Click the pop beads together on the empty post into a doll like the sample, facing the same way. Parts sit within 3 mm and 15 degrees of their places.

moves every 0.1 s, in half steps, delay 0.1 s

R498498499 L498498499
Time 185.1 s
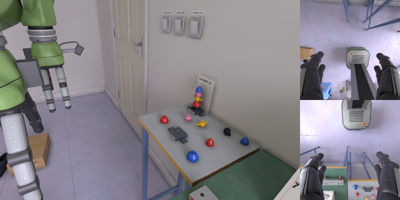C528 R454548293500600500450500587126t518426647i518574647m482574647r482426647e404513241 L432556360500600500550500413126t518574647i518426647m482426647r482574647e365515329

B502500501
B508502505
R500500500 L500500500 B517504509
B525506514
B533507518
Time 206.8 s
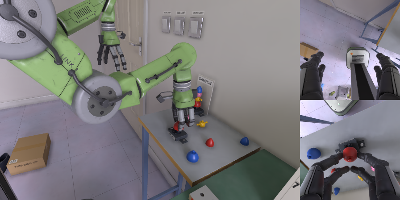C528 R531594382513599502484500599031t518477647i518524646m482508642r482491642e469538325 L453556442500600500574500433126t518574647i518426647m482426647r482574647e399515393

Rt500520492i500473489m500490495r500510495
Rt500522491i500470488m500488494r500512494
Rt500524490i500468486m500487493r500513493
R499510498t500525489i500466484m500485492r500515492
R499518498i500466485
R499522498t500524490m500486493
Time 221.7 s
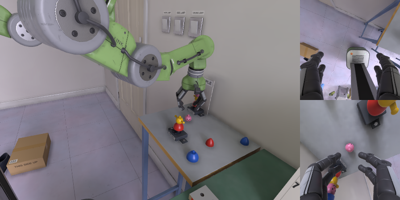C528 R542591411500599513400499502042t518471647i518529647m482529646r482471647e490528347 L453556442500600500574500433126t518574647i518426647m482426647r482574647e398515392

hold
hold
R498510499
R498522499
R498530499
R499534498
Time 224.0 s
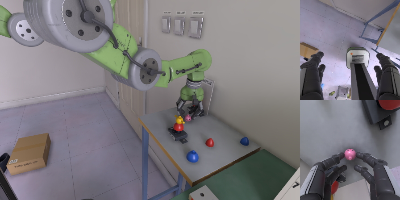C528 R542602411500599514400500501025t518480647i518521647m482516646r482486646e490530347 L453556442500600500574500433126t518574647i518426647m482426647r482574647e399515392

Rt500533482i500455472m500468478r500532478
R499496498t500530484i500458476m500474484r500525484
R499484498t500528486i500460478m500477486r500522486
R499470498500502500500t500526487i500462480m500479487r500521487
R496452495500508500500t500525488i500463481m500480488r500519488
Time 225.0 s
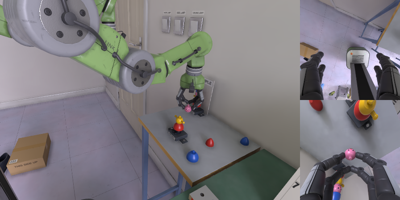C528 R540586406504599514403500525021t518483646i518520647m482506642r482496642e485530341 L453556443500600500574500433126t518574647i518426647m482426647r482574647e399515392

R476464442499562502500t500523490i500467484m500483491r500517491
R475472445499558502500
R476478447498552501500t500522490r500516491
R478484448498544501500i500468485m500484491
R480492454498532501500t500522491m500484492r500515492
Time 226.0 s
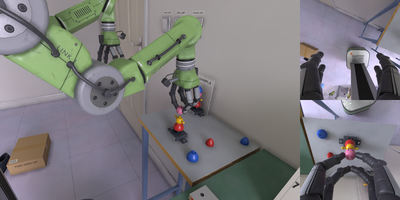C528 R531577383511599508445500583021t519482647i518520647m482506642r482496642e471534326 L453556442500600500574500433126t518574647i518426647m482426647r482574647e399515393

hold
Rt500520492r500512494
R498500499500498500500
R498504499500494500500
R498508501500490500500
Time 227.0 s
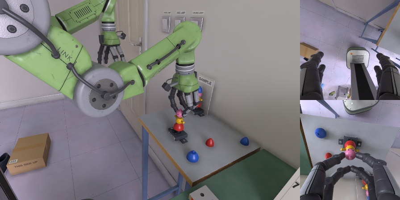C528 R531580383511599508440500580022t519482647i518520647m482507643r482496642e470535325 L453556442500600500574500433126t518574647i518426647m482426647r482574647e399515393

R499506498t500517493i501475490r500509495
Rm500491495
Ri501475490r500509496
Ri501475490
Ri501474489m500490495r500510495
R498504499t499518493i501473489m500489495
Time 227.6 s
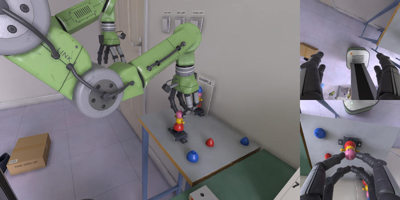C528 R531581383511599508440500580022t519482647i518520647m482507643r482495642e470535325 L453556442500600500574500433126t518574647i518426647m482426647r482574647e399515393

R498510499
R498518499
R498522499
R498524499
R499524498
R499522498t500520492i500473489m500488494r500512494
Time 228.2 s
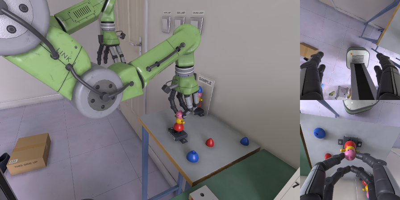C528 R531581383511599508440500580022t518482647i518520646m482507643r482495642e471535326 L453556442500600500574500433126t518574647i518426647m482426647r482574647e399515393

R498510499t500521491i500471488m500487493r500513493
R498500499i500471487m500486493r500514493
R499500498
hold
hold
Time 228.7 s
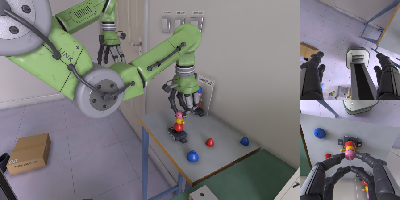C528 R531581383510599508440500580021t518482647i518520646m482507643r482496642e470535326 L453556443500600500574500433126t518574647i518426647m482426647r482574647e399515393

hold
R498496499t500520491i500472487m500487493r500512493
R499494498
R500494500
hold
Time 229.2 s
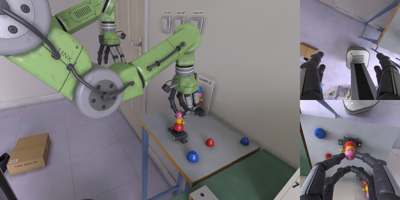C528 R531581383511599508440500580021t518482647i518520647m482507643r482496642e470535325 L453556443500600500574500433126t518574647i518426647m482426647r482574647e399515393

hold
Rt500516494i500477491m500490495r500510495
Rt500505499i500492498m500496499r500503499
Rt500499500i500501500m500501500r500499500
Rt500499500m500501500r500499500
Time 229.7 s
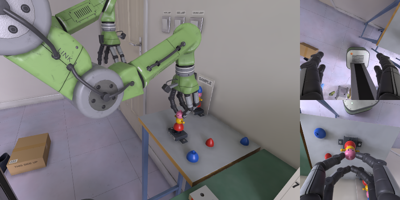C528 R531581383511599508440500580022t518482647i518520647m482507643r482496642e470535325 L453556442500600500574500433126t518574647i518426647m482426647r482574647e399515392

Rt500499499i500502499m500502499r500499499
Rt500498500i500502500m500502500r500498500
Rt500495499i500505500m500508501r500492501
Rt500491500i500509500m500515503r500482503
Rt500493500i500506500m500516503r500482504
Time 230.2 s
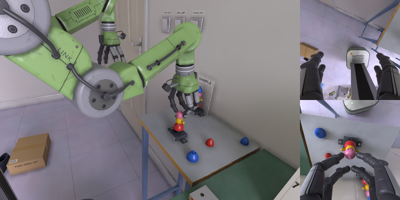C528 R531580383511599508440500580029t518478647i518523647m482511643r482492642e470535325 L453556442500600500574500433126t518574647i518426647m482426647r482574647e399515393

Rt500496500i500503500r500486503
Rm500507502r500492502
Rm500504501
R498496499
R498486499
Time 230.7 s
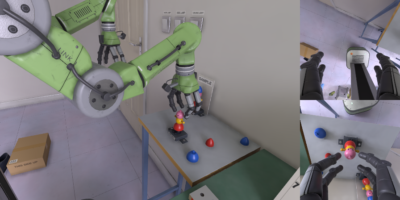C528 R531580383511599508440500580042t518471647i518529647m482527647r482473647e470535325 L453556442500600500574500433126t518574647i518426647m482426647r482574647e399515393

R499476498r500499500
R509478495
R522484491499502502500
R547492488495508506500
R568502484493512511500
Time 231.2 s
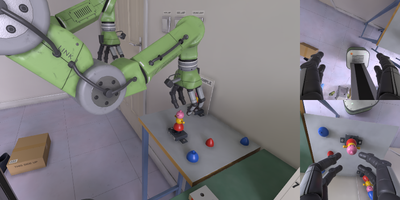C528 R533576383510599508441500581042t518471647i518529647m482528647r482472647e472533327 L453556442500600500574500433126t518574647i518426647m482426647r482574647e399515393

R587512478491514513500
R598518473489516514500
R602520471494512508500
R600522472499504502500
R596524471
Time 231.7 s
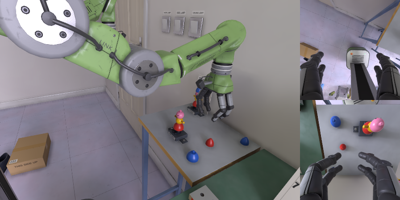C528 R557580377499600500451500587042t518471647i518529647m482528647r482472647e492528336 L453556443500600500574500433126t518574647i518426647m482426647r482574647e399515392

R590526473
R579530476
R564530483
R547530488
R531528493
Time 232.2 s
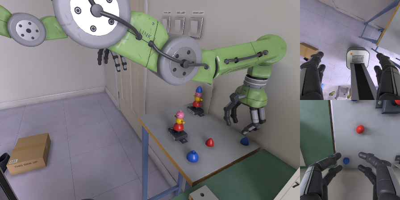C528 R580588370498600500451500587042t518471647i518529647m482528647r482472647e511522339 L453556442500600500574500433126t518574647i518426647m482426647r482574647e398515392

R515522495
R503514497
R498506499
hold
hold
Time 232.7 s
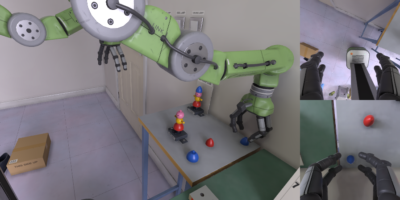C528 R585593369499600500451500587042t518471647i518529647m482528647r482472647e515520339 L453556442500600500574500433126t518574647i518426647m482426647r482574647e398515392

hold
R498510501
R498522501
R496530501
R496532501
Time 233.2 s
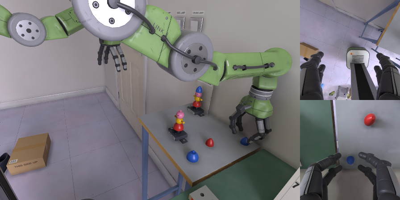C528 R585596369500600500451500587042t518471647i518529647m482528647r482472647e515520340 L453556442500600500574500433126t518574647i518426647m482426647r482574647e399515392

R498528499
R498522499
R498514499
R496508499
R498502501
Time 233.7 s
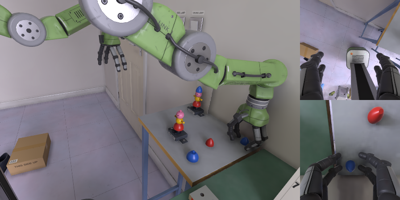C528 R585603369500600500451500587042t518471647i518529647m482528647r482472647e516520340 L453556442500600500574500433126t518574647i518426647m482426647r482574647e398515392

hold
hold
hold
Rm500490501r500510501
Rm500488500r500512500
Rm500488500r500513500
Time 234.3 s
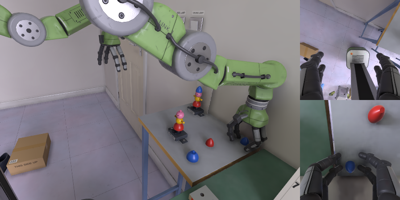C528 R585604370500600500451500587042t518471647i518529647m482525647r482475647e516520340 L453556442500600500574500433126t518574647i518426647m482426647r482574647e398515392

Rm500486498r500514498
Rm500485497r500515497
Rm500485496r500515496
hold
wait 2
R498486499
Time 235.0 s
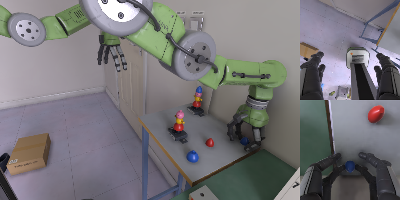C528 R585604370500600500451500587042t518471647i518529647m482519649r482481649e516520340 L453556442500600500574500433126t518574647i518426647m482426647r482574647e399515392

R496470499
R494450500
R484438501
R464432505
R442434509
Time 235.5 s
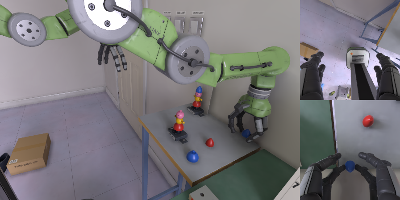C528 R583593370500600500451500587042t518471647i518529647m482519649r482481649e513522339 L453556442500600500574500433126t518574647i518426647m482426647r482574647e399515392

R422442511
R408450515
R402456515
R402462515
R400468515
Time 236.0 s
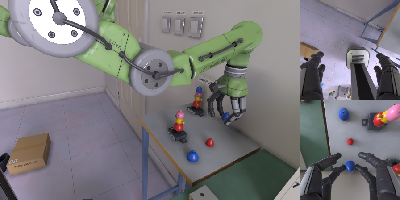C528 R560578373501600500451500587042t518471647i518529647m482519649r482481649e495527336 L453556442500600500574500433126t518574647i518426647m482426647r482574647e399515392

R400474515
R402478515
R408480513e449494482 Le501502502
R420486512
R430492511
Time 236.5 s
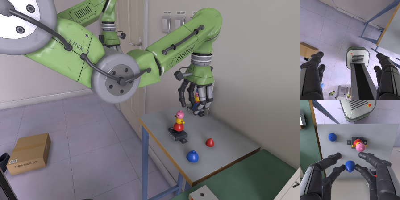C528 R535572377501600500451500587042t518471647i518529647m482519649r482481649e478529330 L453556442500600500574500433126t518574647i518426647m482426647r482574647e399515393

R444498508
R458502506
R473506502
R485508500
R494504500
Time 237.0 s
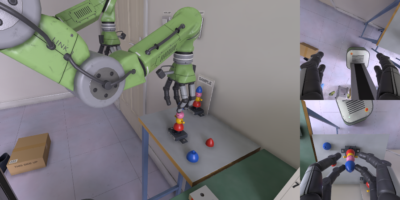C528 R523572379500600500451500587042t518471647i518529647m482519649r482481649e471530326 L453556442500600500574500433126t518574647i518426647m482426647r482574647e399515393

hold
hold
R500504500
R500508500
R499510498
R499512498
